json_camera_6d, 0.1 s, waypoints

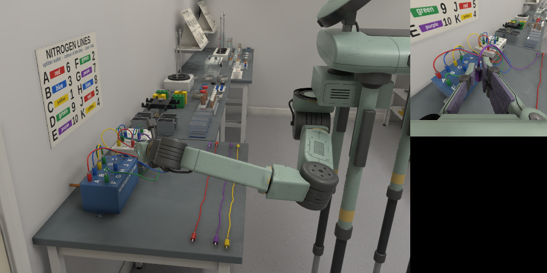R -192 34 1131, -44 -3 90, 89 -14 44, 12. Base. Camera 1443, 1 -92 -38
{"arm": {"position": [-0.192, 0.034, 1.131], "rotation": [-0.115, -0.989, -0.090, 0.889, -0.143, 0.435], "gripper": 0.012}, "base": [0.000, 0.000, 0.000]}

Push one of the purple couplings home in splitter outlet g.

{"arm": {"position": [-0.243, 0.013, 1.151], "rotation": [-0.060, -0.952, -0.301, 0.705, -0.254, 0.662], "gripper": 0.000}, "base": [0.000, 0.001, 0.000]}
